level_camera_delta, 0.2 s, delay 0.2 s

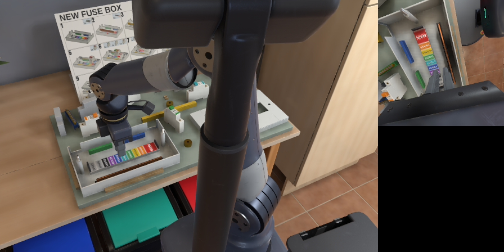R -164 707 634, 0 100 0, 45 0 -89, 12. Camera 806, 2 70 72, 100 -3 0

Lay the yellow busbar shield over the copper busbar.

R553479602501499499507
